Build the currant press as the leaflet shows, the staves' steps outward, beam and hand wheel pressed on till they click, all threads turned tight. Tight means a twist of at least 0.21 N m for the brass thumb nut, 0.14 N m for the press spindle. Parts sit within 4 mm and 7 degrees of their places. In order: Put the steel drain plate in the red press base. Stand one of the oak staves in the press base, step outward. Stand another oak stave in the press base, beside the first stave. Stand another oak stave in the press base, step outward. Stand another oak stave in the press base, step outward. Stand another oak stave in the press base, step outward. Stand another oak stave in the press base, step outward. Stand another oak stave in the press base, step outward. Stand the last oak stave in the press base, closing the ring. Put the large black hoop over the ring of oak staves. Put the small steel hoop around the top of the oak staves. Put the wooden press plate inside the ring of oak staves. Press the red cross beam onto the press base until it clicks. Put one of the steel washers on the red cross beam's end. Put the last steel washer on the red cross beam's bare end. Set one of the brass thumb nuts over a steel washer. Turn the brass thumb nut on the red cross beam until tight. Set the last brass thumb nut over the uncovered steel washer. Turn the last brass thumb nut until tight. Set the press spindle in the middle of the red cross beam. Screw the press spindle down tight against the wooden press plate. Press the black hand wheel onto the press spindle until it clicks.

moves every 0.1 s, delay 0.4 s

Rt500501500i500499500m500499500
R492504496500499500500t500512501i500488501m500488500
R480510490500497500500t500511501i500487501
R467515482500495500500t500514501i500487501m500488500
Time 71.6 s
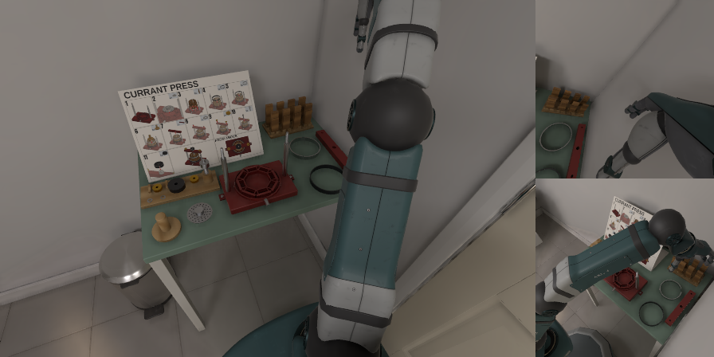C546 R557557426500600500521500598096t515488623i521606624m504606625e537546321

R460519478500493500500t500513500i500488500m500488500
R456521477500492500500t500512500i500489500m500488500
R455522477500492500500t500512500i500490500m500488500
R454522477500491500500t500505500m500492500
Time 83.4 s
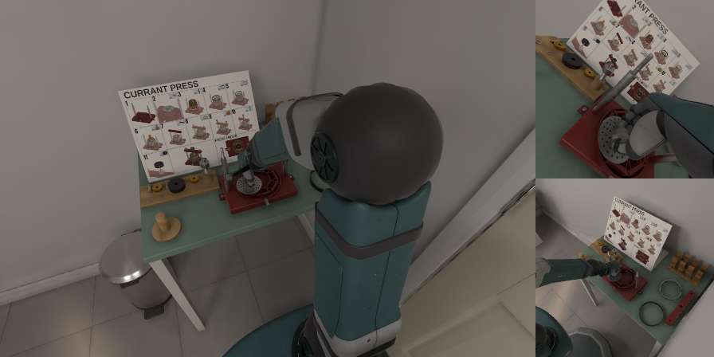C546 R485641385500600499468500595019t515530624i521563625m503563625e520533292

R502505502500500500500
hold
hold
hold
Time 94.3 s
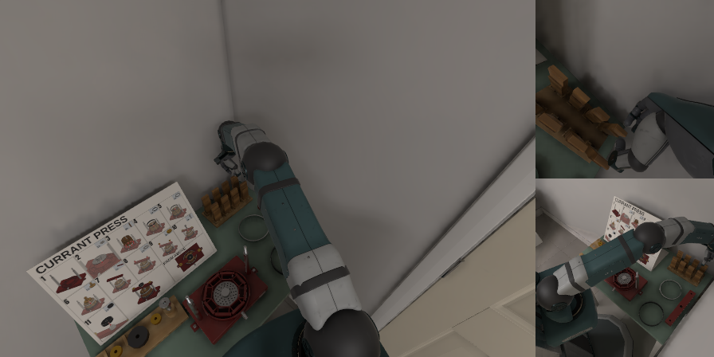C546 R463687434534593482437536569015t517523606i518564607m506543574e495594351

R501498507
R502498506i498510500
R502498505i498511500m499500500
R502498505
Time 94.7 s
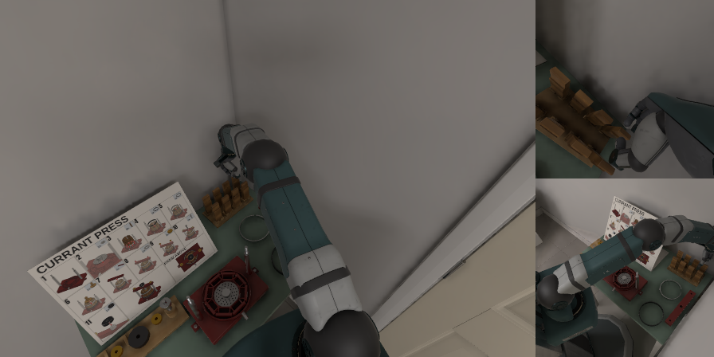C546 R463688433533593483437535569014t517526606i517565608m506544575e496592350

R502497504
Ri499508500
R501497503m501500500
R501497503
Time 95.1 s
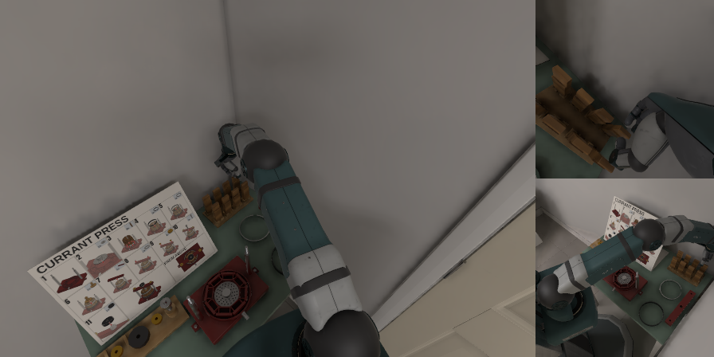C546 R464688432534592483437537568015t517526606i517568608m506543574e496592350

R500497502i499504500
R501497502
R502494499501501501500t500498500i499504500
R505488493502501501500
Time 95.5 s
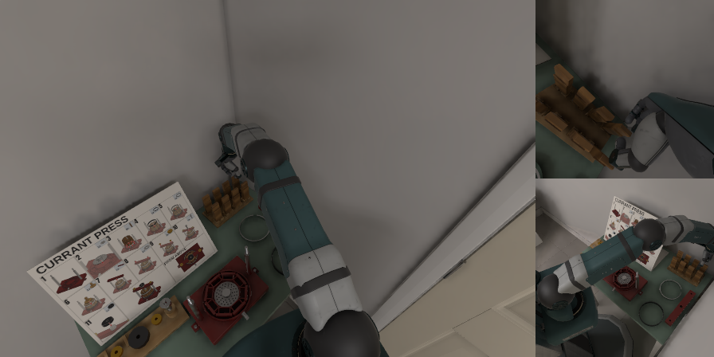C546 R465688431535592482437537568017t517525606i517572608m506543574e497591349

R506486485508500503500i499502500
R504487478518499507500i500497500
R502489474526497509500i501495500
R501490471529496510500i501495500
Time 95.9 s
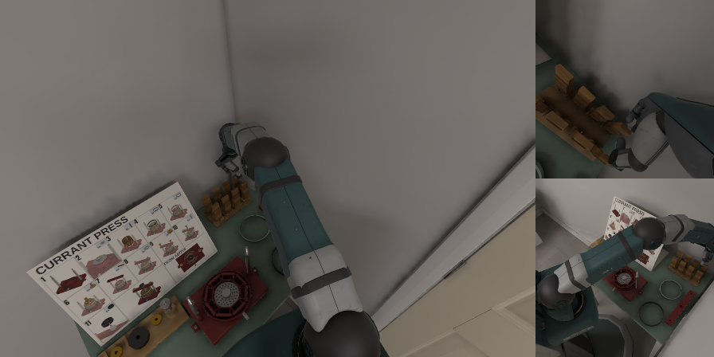C546 R465687430534592482437537568020t517525606i516575608m507543574e497590349

R500492472530496510500
R500494475528496510500
R500496481521497508500
R500498490511499504500
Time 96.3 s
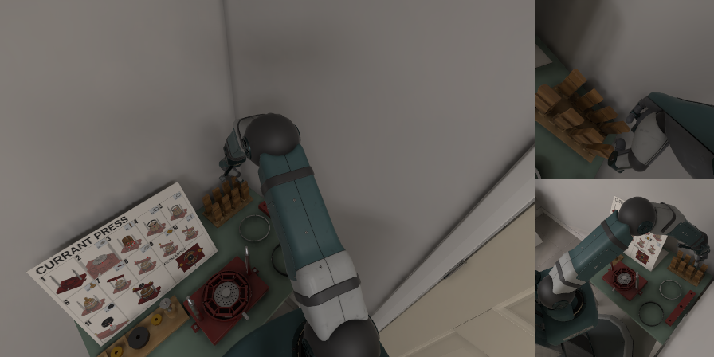C546 R466682423525596510432510573020t517523606i517573608m507543574e500570340

hold
hold
hold
hold
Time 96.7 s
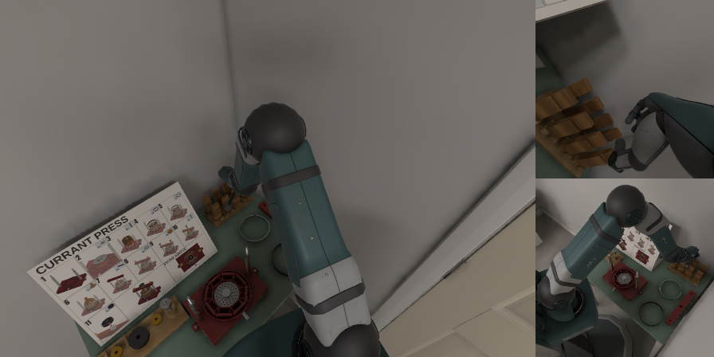C546 R466679414512589543430477567019t517523606i517571608m507543574e501562333

Rt500500501i500501501
Rt501495508i499507510m499501510
Rt502484516i500520517m498512532
Rt499472516i502526515m498540547
Rt499470509i505526506m498553540
Rt498480502m500546519
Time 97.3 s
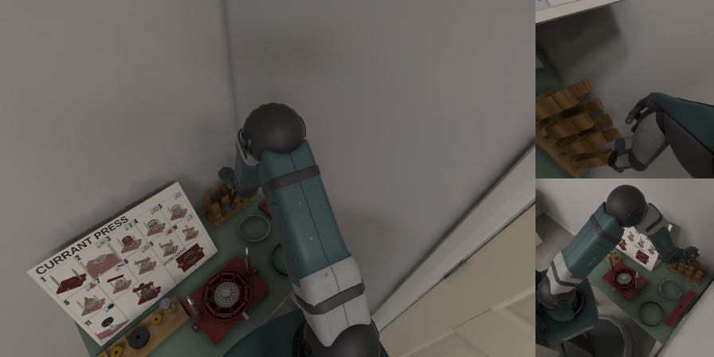C546 R466679414512589544430476567019t517523607i517571609m507543575e500562333

Rt498490499m500530503
hold
hold
Rm500503500
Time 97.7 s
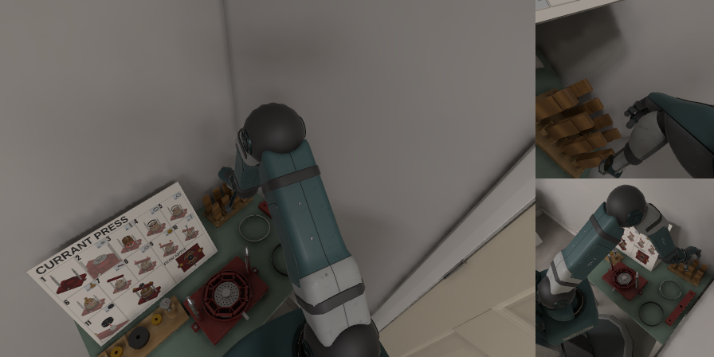C546 R466679414512589544430476567085t517494624i519602625m504585625e500562333

Rm500501500
hold
hold
hold
hold
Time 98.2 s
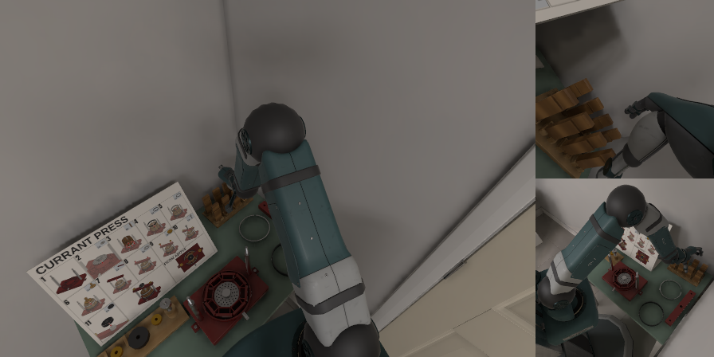C546 R466679414512589544430476567096t515488623i521605625m504606625e500562333

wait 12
Rt500512502i500493501m500493500
Rt500517502i500488501m500488500
Rt500516501m500488500
Rt500511500i500494499m500488500
Rt500510500i500493499m500488500
Rt500513500i500490500m500488500
Rt500512500i500490500m500488500
Rt500510500i500489500m500488500
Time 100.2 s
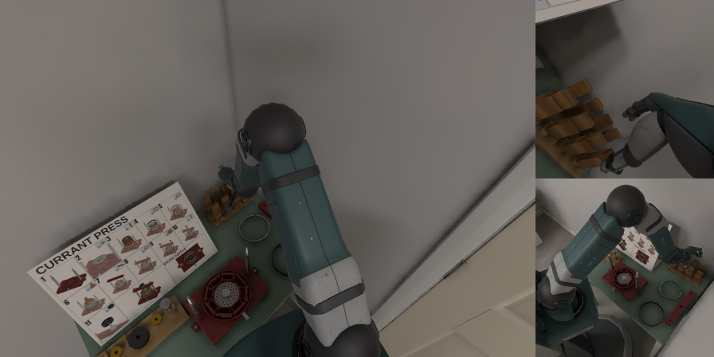C546 R466679414512589544430476567077t515503625i521593627m504596625e500562333

Rt500509500i500489500m500488500
Rt500502500i500488500m500495500
Rt500503500i500494500m500495500
Rm500499500
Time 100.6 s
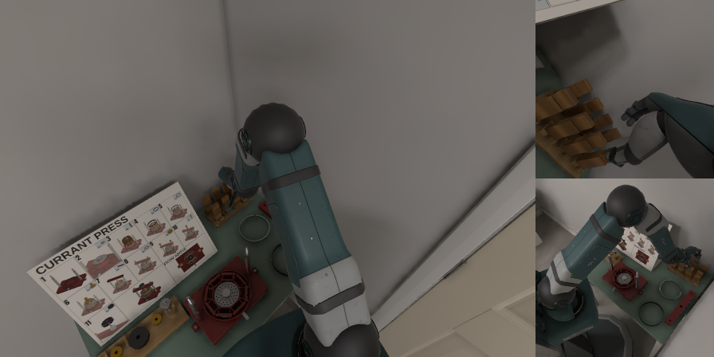C546 R466679414512589544430476567051t515516625i521583626m504581625e500562333

Rt500506499i500497499m500497500
Rt500501500i500498500m500499500
Rt500504499i500495499m500498499
R500503500t500499500i501500500m500499500
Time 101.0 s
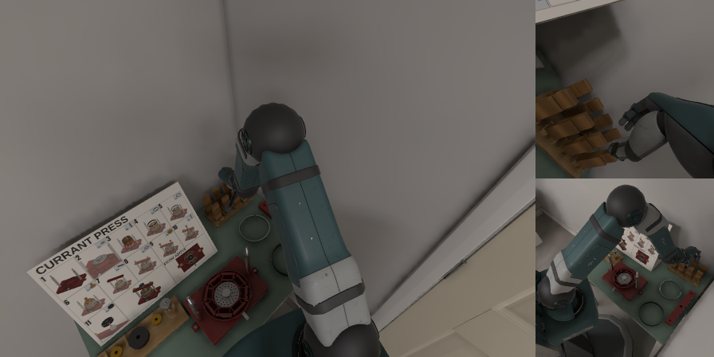C546 R466679414512589544430476567034t515522625i521570626m504571625e500562333

R500505501
R500507501t500499500i500502500
R500507500
R500507500
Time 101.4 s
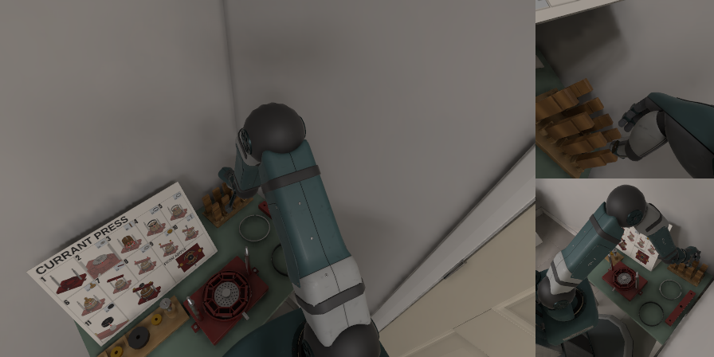C546 R466679414512589544430476567028t515526624i521568625m504569625e500562333

R499506500
R500507500
R500508500
R500509500
